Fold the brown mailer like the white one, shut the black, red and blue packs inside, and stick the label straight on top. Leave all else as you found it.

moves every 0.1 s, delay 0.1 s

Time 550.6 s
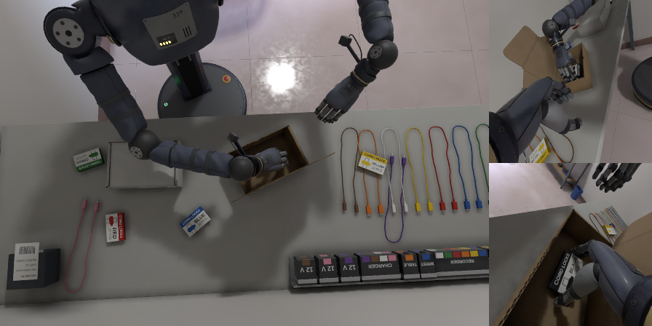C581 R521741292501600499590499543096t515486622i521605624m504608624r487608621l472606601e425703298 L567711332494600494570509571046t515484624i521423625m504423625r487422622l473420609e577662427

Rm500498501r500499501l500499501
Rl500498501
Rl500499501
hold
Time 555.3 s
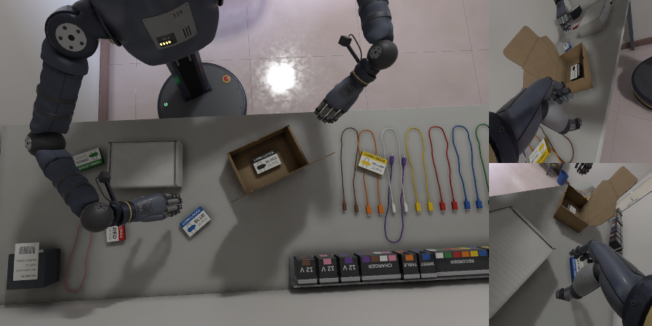C581 R430719251501600498597500522083t515498624i521596627m504596625r487597622l473593608e354692297 L567711332494600494570509571046t515484624i521423625m504423625r487422622l473420609e577663427

R449503478500504500500
R448503478500504501500
R448503477500504501500t500502500i500508498m500499500
R449503477500503500500t500507501i500505499m500498500
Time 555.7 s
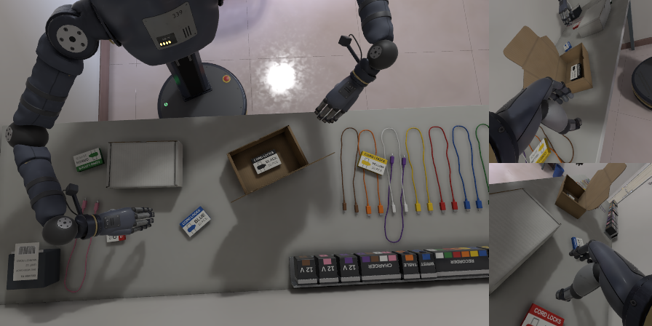C581 R408720242501600498599500516083t515498624i520596627m504596625r487597622l473593608e346687301 L567711332494600493570509571046t515484624i521423625m504423625r487422622l473420609e577663427

R449503477500503500500t500511501i500502500m500497500
R452503480500503501500t500511501i500497501m500497500
R470502487i500496501
Rt500490499i501498499m500503500
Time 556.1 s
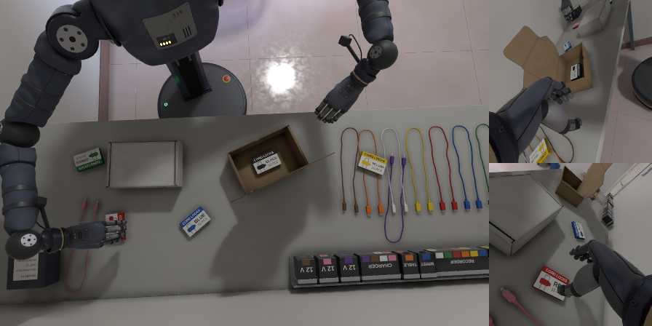C581 R389721233501600499599499513070t515509626i520597627m504593625r487597622l473593608e343684301 L567711332494600494570509571046t515484624i521423625m504423625r487422622l473420609e577663427

R500500500
Ri500502498m500503500
R499504500500501500500t500502499i500501499m500495500r500497500l499498501
R495523498t500504500i500497500m500495500r500496500
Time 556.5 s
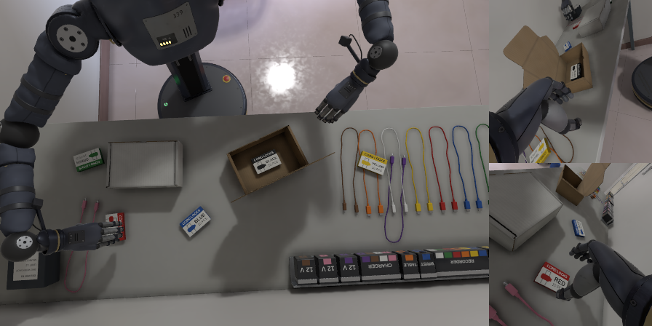C581 R389721233500600498599500512082t515499624i521596625m504595625r487596622l473593608e343684301 L567711332494600494570509571046t515484624i521423625m504423625r487422622l473420609e577663427

R491543496t500505500i500495500m500495500r500496500
R492548497i500495500r500496500
R497541499t500501500i500501500m500499500
R499523500t500506500i500499500m500498500
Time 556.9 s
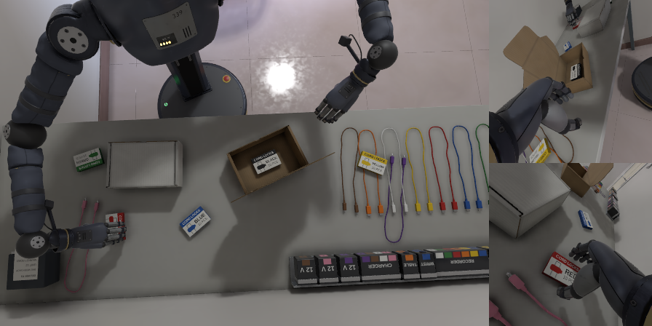C581 R386741232501600499599499512073t515504624i521592626m504590625r488591622l472592608e346690302 L567711331494600494570509571046t515484624i521423625m504423625r487422622l473420609e577663427

R500508501t500499500i500500499m500500499r500498500
Rt500504500i500496500m500499500r500499500
R500499500t500503500i500497500m500496500r500497500l500496501
Rt500511500i500489501m500488501r500489500l500488501
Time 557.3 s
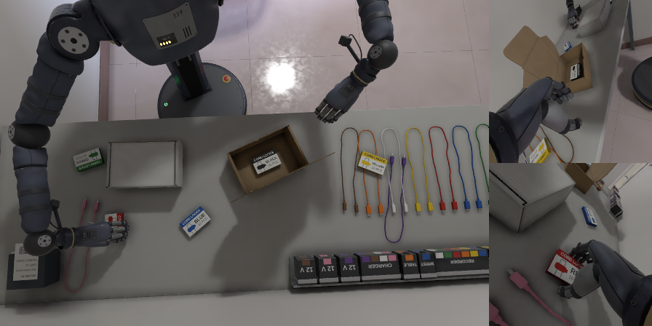C581 R386741232501600499599500512067t515507625i521589625m504589625r488590622l472590609e346691302 L567711332494600494570509571046t515484624i521423625m504423625r487422622l473420609e577663427

Rt500511500i500488500m500488500r500489500l500488500
Rt500509500i500488500m500493500r500489500l500492499
Rt500502500i500502500m500501500r500500499l500501500
Rt500508499i500502500m500501499r500499500l500503500
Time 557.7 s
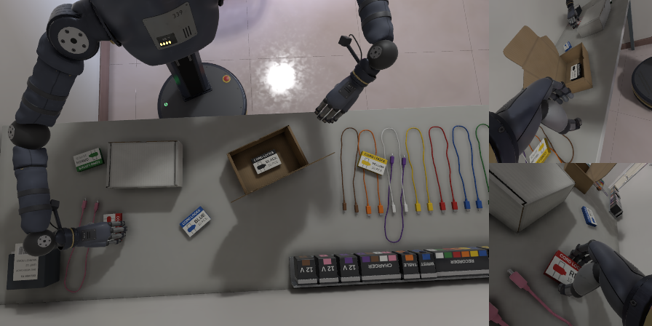C581 R386741232500600499599500512057t515510625i521583626m504582626r487581622l472580609e346691302 L567711332494600494570509571046t515484624i521423625m504423625r487422622l473420609e577663427

Rt500513499i500500499m500500499
Rt500511499i500497500m500497499r500499500
Rt499511499i500493500m500494500l500498500
Rt499511499m500493499
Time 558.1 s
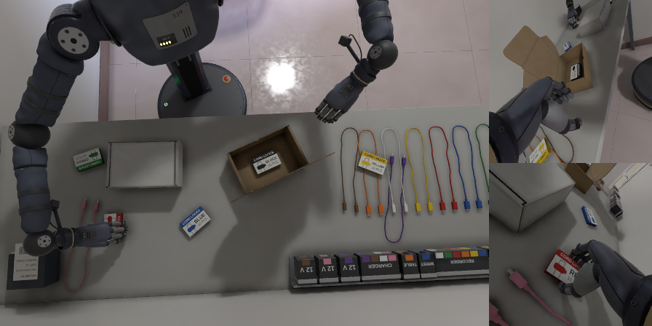C581 R386741232500600499599500512055t516513625i521583626m504583626r487582622l473580609e346691302 L567711332494600494570509571046t515484624i521423625m504423625r487422622l473420609e577663427

hold
Rm500495499l500499500
hold
hold
R500484500
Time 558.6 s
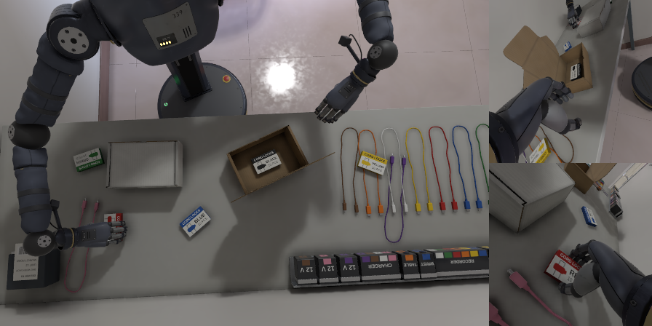C581 R386741232500600499599500512055t515513625i521583626m504582625r487582622l473579609e346691302 L567711332494600494570509571046t515484624i521423625m504423625r487422622l473420609e577663427

R500468500
R502454501e491482497
R507451504500499500500e492481497
R520458509500498500500
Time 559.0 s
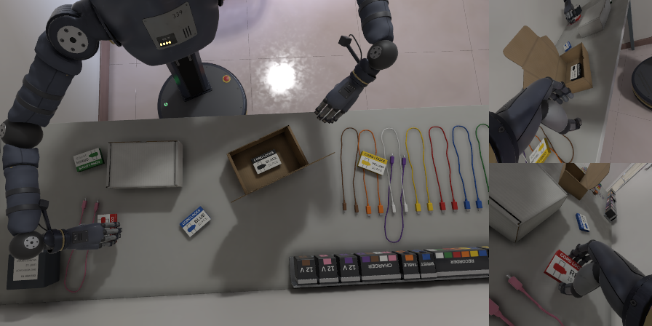C581 R387724233500600498599500513055t515512625i521583626m504582625r487582622l473579609e343684301 L567711332494600494570509571046t515484624i521423625m504423625r487422622l473420609e577662427

R534471515500497500500
R545485519500497500500
R549493521500497500500
R550498522501497499500
